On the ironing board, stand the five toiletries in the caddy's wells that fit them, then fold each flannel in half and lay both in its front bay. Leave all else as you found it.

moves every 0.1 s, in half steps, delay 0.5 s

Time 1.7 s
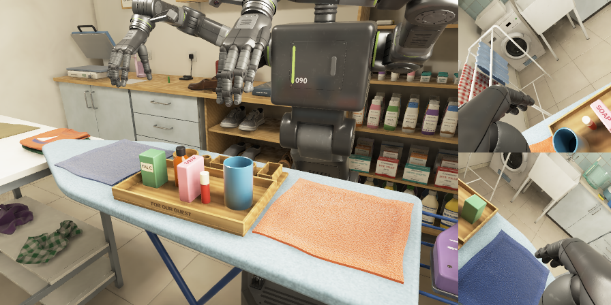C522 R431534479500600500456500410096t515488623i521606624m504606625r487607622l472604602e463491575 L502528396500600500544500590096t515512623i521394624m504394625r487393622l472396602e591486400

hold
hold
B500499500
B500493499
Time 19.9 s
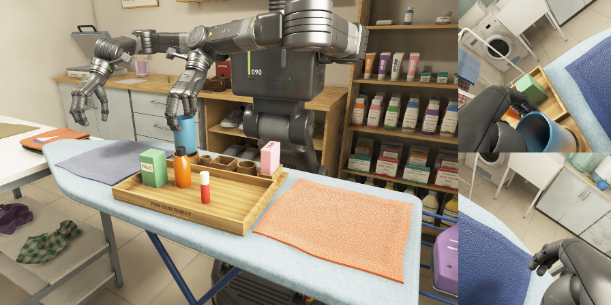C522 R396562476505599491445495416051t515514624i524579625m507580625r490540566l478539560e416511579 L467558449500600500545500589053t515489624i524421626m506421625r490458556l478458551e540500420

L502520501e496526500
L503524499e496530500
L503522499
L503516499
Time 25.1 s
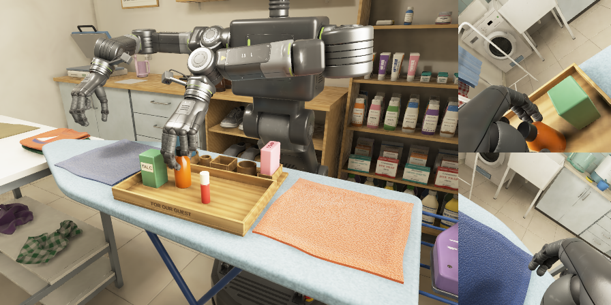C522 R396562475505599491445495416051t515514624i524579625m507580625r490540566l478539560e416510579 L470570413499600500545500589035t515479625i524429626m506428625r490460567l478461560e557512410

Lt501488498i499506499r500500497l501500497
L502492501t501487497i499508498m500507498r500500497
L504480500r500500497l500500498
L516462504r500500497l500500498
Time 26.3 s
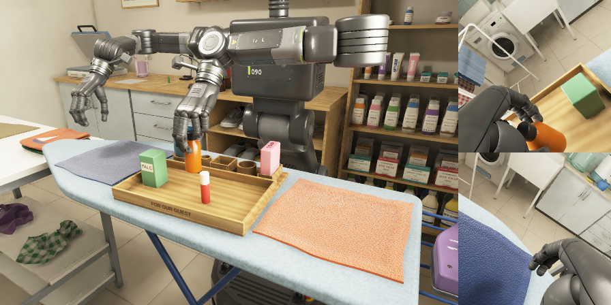C522 R396562475505599491445495416051t515514624i524579625m507580625r490540566l478539560e416511579 L481560417499600500545501589032t515477624i524431625m506430625r490460558l479460553e566507407

L549512519r500498499
L523514508
hold
L503500499501500498500
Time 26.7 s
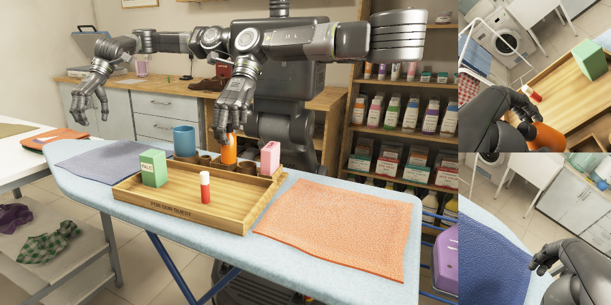C522 R396562475505599491445495416051t515514624i524579625m507580625r490540566l478539560e416510579 L502560425499600500545501589032t515477624i524431625m506430625r490459557l478459551e581506405

L503498499
hold
hold
hold
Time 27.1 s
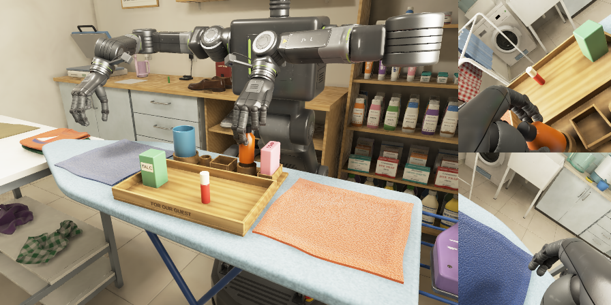C522 R396562476505599491445495416051t515514624i524579625m507580625r490540566l478539560e416510579 L508562428499600500545500589032t515477624i524431625m506430625r490457556l478459551e585508405

hold
L501500498
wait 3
L502502501498500499500
L501504503
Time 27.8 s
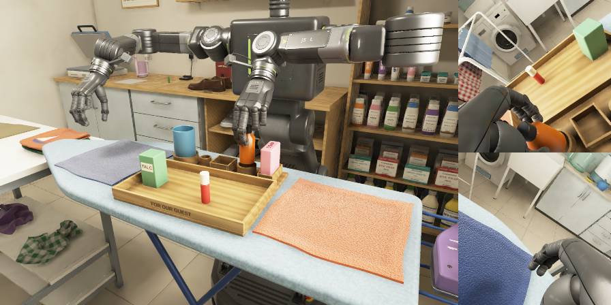C522 R396562476505599491445495416051t515514624i524579625m507580625r490540566l478539560e416510579 L509562428500600500545500589032t515477624i524431625m506430625r490457556l478459551e585508405

L502508501497500501500
L502512501
L503522499
L503526499
L503522499e498508499
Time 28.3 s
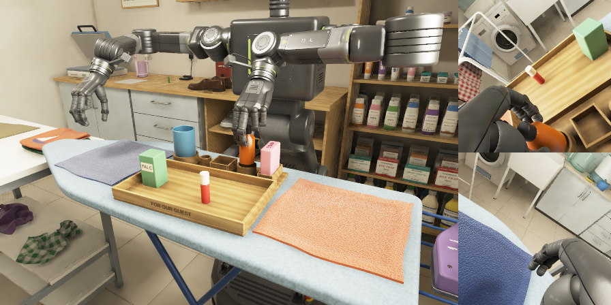C522 R396562476505599491445495416051t515514624i524579625m507580625r490540566l478539560e416510579 L508563428500600500545500589032t515477624i524431625m506430625r490457556l478459551e584508405

L502516501
L500508500
hold
hold
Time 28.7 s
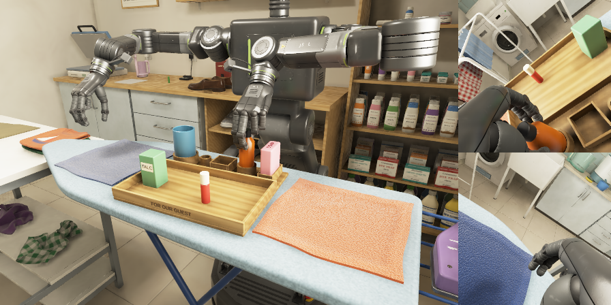C522 R396562476505599491445495416051t515514624i524579625m507580625r490540566l478539560e416510579 L508566428500600499545501589032t515477624i524431625m506430625r490457556l478459551e584511405

hold
L503500499t500493499i500504500m500504499
Lt501500500i500501500m500501500
L503500499t500501500i500499500m500499500
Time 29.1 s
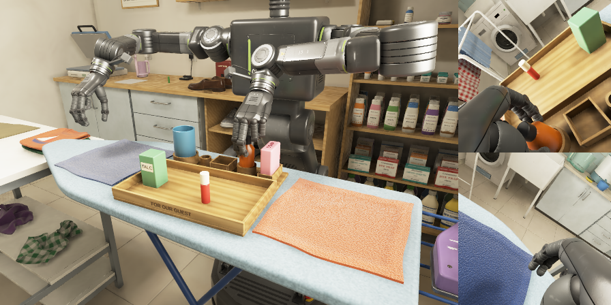C522 R396562476505599491445495416051t515514624i524579625m507580625r490540566l478539560e416510579 L508569428500600499545501589032t515477624i524431625m506430625r490457556l478459551e584511405

Lt500501500i500498500m500498500
L502488501t500501500i500497500m500497500
L503470499t500502500i500497500m500497500
L501442498t500507500i500493500m500494500r500502503l500500502
L496424491t500499500i499500500m500502500r500503504l500501503
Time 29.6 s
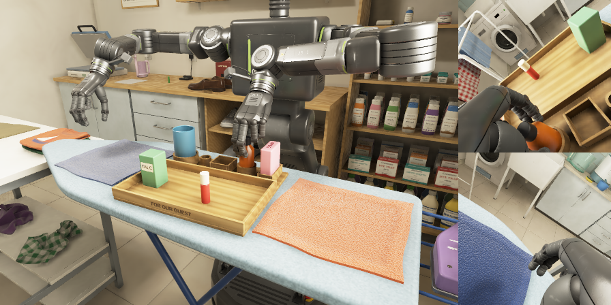C522 R396562476505599491445495416051t515514624i524579625m507580625r490540566l478539560e416510579 L508570428500600499545501589034t515478625i524431626m506429625r490457556l478459551e584512405

L478432462i500502500r500502506l501502506e505458503
L457458430m500504500e498472503
L444480409l500500503
L439492401502500501500r500500502l500500502
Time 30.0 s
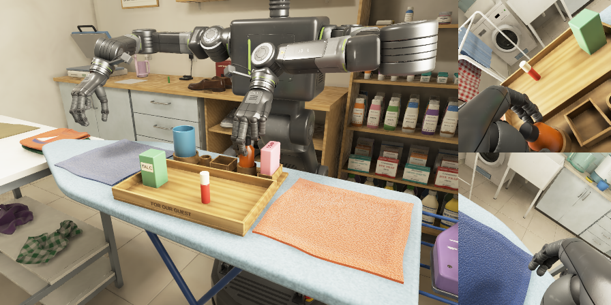C522 R396562476505599491445495416051t515514624i524579625m507580625r490540566l478539560e416510579 L508566428500600499545501589039t515480625i524427626m506425625r490457556l478459551e584509405

L437498400r500500502l500500502
L438502403r500500502
L446516417r500500502e462512502
L458532435e469516501
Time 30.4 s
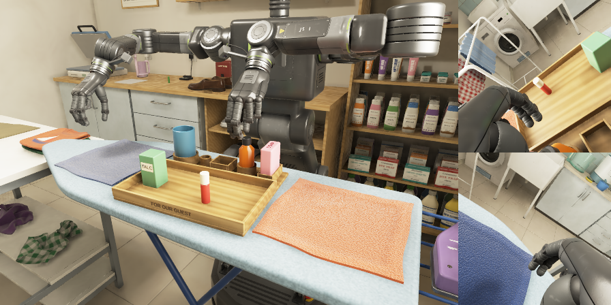C522 R396562476505599491445495416051t515514624i524579625m507580625r490540566l478539560e416510579 L502555419500600499545501589036t515479625i524427626m506428625r490460562l479461557e584503406

L476538461
L493534484
L501520498
hold
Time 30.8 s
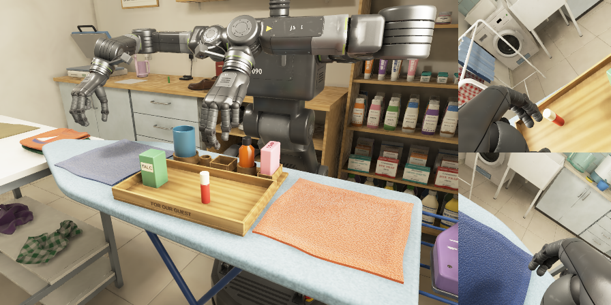C522 R396562475505599491445495416051t515514624i524579625m507580625r490540566l478539560e416510579 L490555400500600500545500589036t515479625i524427626m506428625r490460565l478461559e578505406

hold
hold
hold
hold
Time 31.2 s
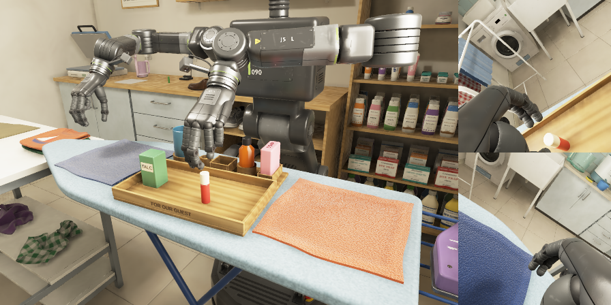C522 R396562475505599491445495416051t515514624i524579625m507580625r490540566l478539560e416510579 L485562393500600500545500589036t515479625i524427626m506428625r490460566l478461559e576509406

L503498502
hold
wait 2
L502504501t500498500i500502500m500501500
L502514501501500498500t500493499i499504499m500503499r500500499
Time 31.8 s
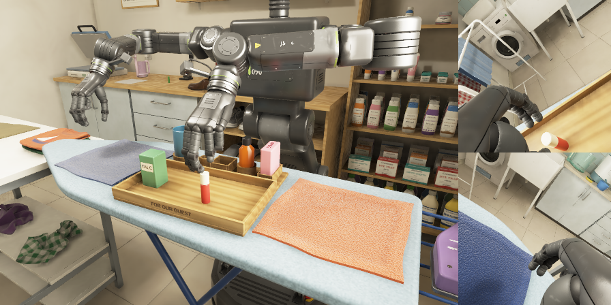C522 R396562475505599491445495416051t515514624i524579625m507580625r490540566l478539560e416510579 L485562393500600500545501589036t515479625i524427626m506428625r490460566l478461559e576509406

L502530501t500497500i500503500m500502500r500500501
L502540501t500497500i500502500r500500501
L503536499t500494498i500504499m500503499r500500499l501500499
L503524499t500496500i500505500m500504500r500500499l501500500
L503510499t500497500i500504500m500504500r500500501
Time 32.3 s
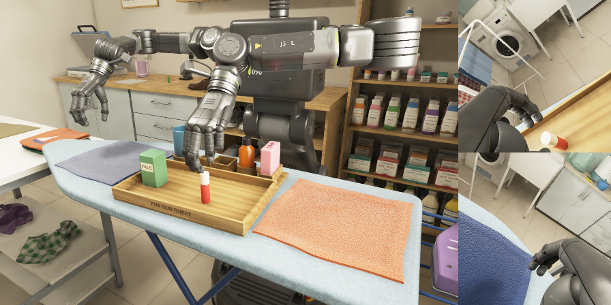C522 R396562475505599491445495416051t515514624i524579625m507580625r490540566l478539560e416510579 L485563393500600500545500589032t515476624i524429625m506429625r490460566l478461559e576509406

Li500503501m500504501r500500501
Lt500497500i500505500m500504500
L502498501i500505500m500505500
Lt500497500i500506500m500505500
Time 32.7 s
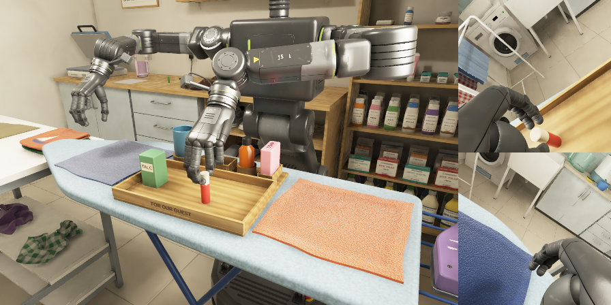C522 R396562475505599491445495416051t515514624i524579625m507580625r490540566l478539560e416510579 L485570393501600500545500589022t515470623i524434625m506432625r490460565l479461559e575513406

Lt500501500i500501500m500505500
Lt500499500i500502500m500501500
Lt500492498i499504499m500502499r500500499l500500499
Lt501488497i499505498m500503498r500500497l500500497
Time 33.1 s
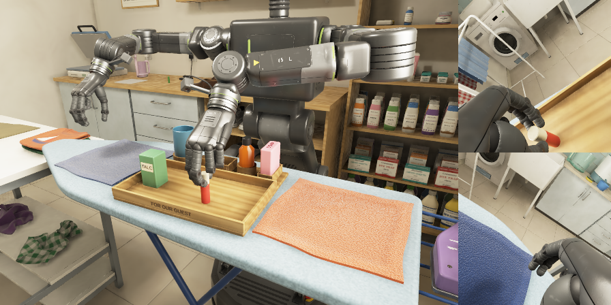C522 R396562475505599491445495416051t515514624i524579625m507580625r490540566l478539560e416510579 L485571393501600500545500589015t515468624i524439626m506438625r490460566l479461559e575514406

L503492502i499505498
L503482502t501489497i499506498m500505498r500500497l501500497
L502466513i499507498r500500497e497478501
L501450531r500500497l500500498e495468502
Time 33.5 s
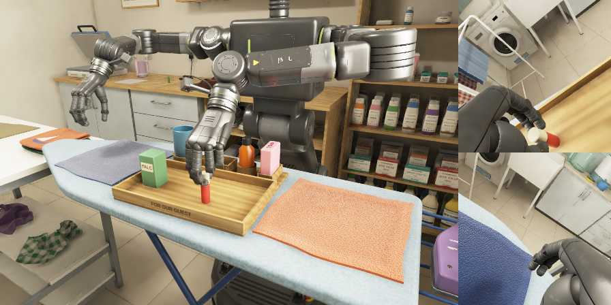C522 R396562475505599491445495416051t515514624i524579625m507580625r490540566l478539560e416510579 L485571393501600500545500589014t515469624i524441626m506440626r490460566l479461559e575514406

L497450558m499506498r500500497l500500498e489468503
L495468587t502489497r500500497l500500498e476478505
L496484605t502488497r500499497l500499498
L495496610l500499498
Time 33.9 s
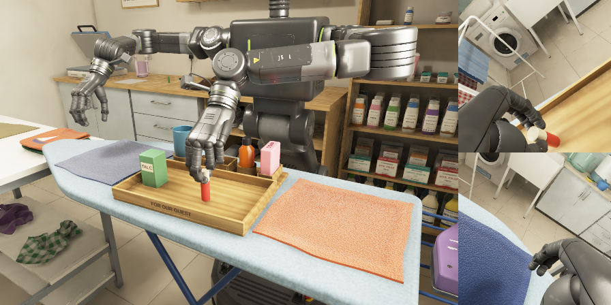C522 R396562475505599491445495416051t515514624i524579625m507580625r490540566l478539560e416510579 L485568394500600500545500589012t515467624i524442626m507440625r490460562l479460555e575512406

L495498610t501487496
L495500610t501486495i498507497m500506497r500499499l500499499
L496498605i498508497m500507497e440498517
L496498597r499499499e437494522
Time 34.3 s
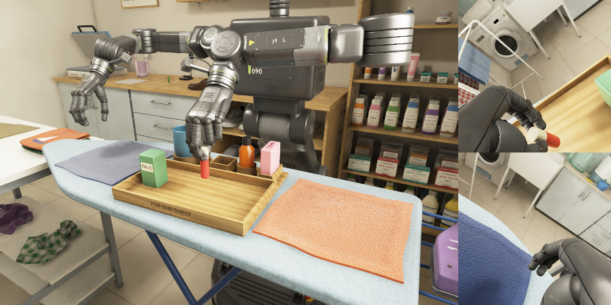C522 R396562475505599491445495416051t515514624i524579625m507580625r490540566l478539560e416510579 L484561409500600500545500589011t515467624i524442626m506441625r490460558l479460553e571507407

L497502574t502486496r499499499e451496518
L500508546
L503512520
hold
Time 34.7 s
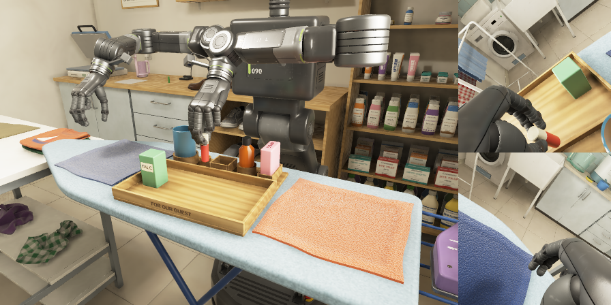C522 R396562475505599491445495416051t515514624i524579625m507580625r490540566l478539560e416510579 L482561431500600500545500589011t515467624i524442625m506440625r490459557l478459551e560508409

L503502499502502501500
hold
hold
L500502500498500499500
